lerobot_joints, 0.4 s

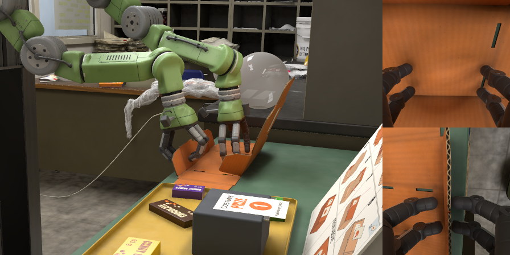R joints -16 3 25 66 24 -94 -136, 553 -77 18, 26 0 -96, -96 -1 -26, 15, tips 18 -17 131, 18 13 130, -18 14 131, -18 -13 131. L joints -16 42 4 32 21 -82 -50, 652 45 20, 17 0 -99, 0 100 0, 93, tips 18 54 147, 18 -54 146, -18 -54 146, -18 54 147. Torso joints 771. Base. Camera 935 -1198 369, -31 93 -22, 95 32 3
{"right_j1.pos": -16.3, "right_j2.pos": 2.8, "right_j3.pos": 25.1, "right_j4.pos": 65.7, "right_j5.pos": 24.1, "right_j6.pos": -94.3, "right_j7.pos": -135.8, "right_grip.pos": 12, "right_thumb_x.pos": 17.9, "right_thumb_y.pos": -17.4, "right_thumb_z.pos": 130.9, "right_index_x.pos": 18.4, "right_index_y.pos": 13.4, "right_index_z.pos": 130.5, "right_middle_x.pos": -18.4, "right_middle_y.pos": 13.6, "right_middle_z.pos": 130.8, "right_ring_x.pos": -18.4, "right_ring_y.pos": -12.9, "right_ring_z.pos": 130.5, "left_j1.pos": -15.9, "left_j2.pos": 42.3, "left_j3.pos": 4.4, "left_j4.pos": 31.8, "left_j5.pos": 20.9, "left_j6.pos": -82.0, "left_j7.pos": -49.7, "left_grip.pos": 74, "left_thumb_x.pos": 18.2, "left_thumb_y.pos": 54.4, "left_thumb_z.pos": 146.6, "left_index_x.pos": 18.4, "left_index_y.pos": -54.5, "left_index_z.pos": 146.1, "left_middle_x.pos": -18.4, "left_middle_y.pos": -54.1, "left_middle_z.pos": 146.2, "left_ring_x.pos": -18.4, "left_ring_y.pos": 54.5, "left_ring_z.pos": 147.1, "t1.pos": 770.5, "forward.pos": 0.0, "left.pos": 0.0, "turn_left.pos": 0.0}

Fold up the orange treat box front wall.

{"right_j1.pos": -16.2, "right_j2.pos": 3.6, "right_j3.pos": 24.5, "right_j4.pos": 64.8, "right_j5.pos": 23.9, "right_j6.pos": -93.6, "right_j7.pos": -136.2, "right_grip.pos": 0, "right_thumb_x.pos": 17.9, "right_thumb_y.pos": -9.8, "right_thumb_z.pos": 130.9, "right_index_x.pos": 18.4, "right_index_y.pos": 5.5, "right_index_z.pos": 130.5, "right_middle_x.pos": -18.4, "right_middle_y.pos": 5.7, "right_middle_z.pos": 130.9, "right_ring_x.pos": -18.4, "right_ring_y.pos": -4.9, "right_ring_z.pos": 130.6, "left_j1.pos": -16.6, "left_j2.pos": 43.5, "left_j3.pos": 1.9, "left_j4.pos": 30.0, "left_j5.pos": 17.7, "left_j6.pos": -78.6, "left_j7.pos": -49.7, "left_grip.pos": 62, "left_thumb_x.pos": 17.6, "left_thumb_y.pos": 52.2, "left_thumb_z.pos": 147.0, "left_index_x.pos": 18.4, "left_index_y.pos": -51.4, "left_index_z.pos": 148.0, "left_middle_x.pos": -18.4, "left_middle_y.pos": -54.5, "left_middle_z.pos": 146.0, "left_ring_x.pos": -18.4, "left_ring_y.pos": 53.8, "left_ring_z.pos": 147.1, "t1.pos": 769.6, "forward.pos": 0.2, "left.pos": 0.0, "turn_left.pos": 0.0}
